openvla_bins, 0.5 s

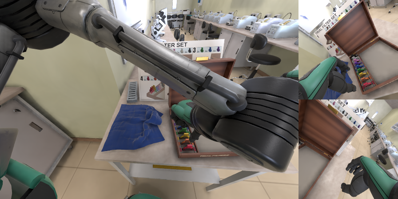R 418 4 322, 6 73 68, 4 -68 73, 40, tips 15 19 124, 21 74 125, 4 74 125, -12 75 122, -28 77 109. L 121 87 304, 6 72 69, 7 69 -72, 35, tips 14 -15 127, 18 -80 129, 5 -49 100, -10 -39 85, -19 -36 69. Base. Head 17 31. Camera 425, -6 -74 -67

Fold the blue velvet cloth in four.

128 128 128 128 128 128 107 128 128 128 128 128 128 128 128 128 128 128 128 128 128 128 128 128 128 128 128 128 255 128 134 126 130 118 126 128 102 132 128 86 138 123 81 140 128 128 128 128 128
